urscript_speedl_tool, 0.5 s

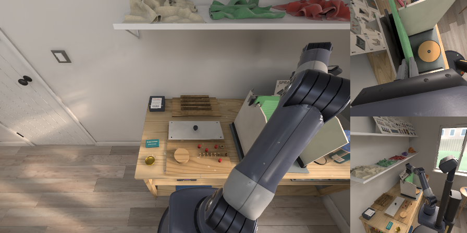R 585 427 493, 34 94 -2, -4 0 -100, 7. Base. Head 0 49. Camera 786, 0 75 66, 100 0 0

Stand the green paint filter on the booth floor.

speedl(in_tool([-0.007, 0.000, 0.018, 0.00, 0.00, 0.00]), a=5)
rq_move(254)
set_base([0.000, 0.000, 0.000])
set_head([0.00, 0.00])
